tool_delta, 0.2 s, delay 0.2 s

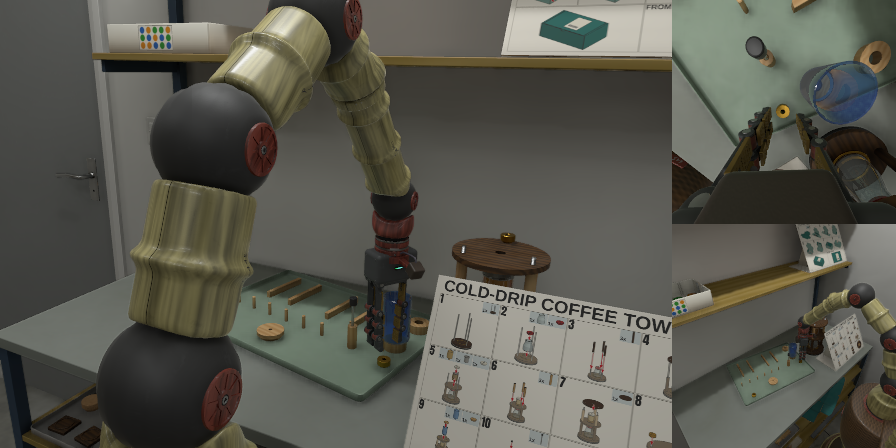R 111 502 944, 0 100 1, 87 0 49, 39. Base. Camera 1397, 1 28 96, 100 -2 0

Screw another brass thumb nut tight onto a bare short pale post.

R500500509500500500500 B500500500
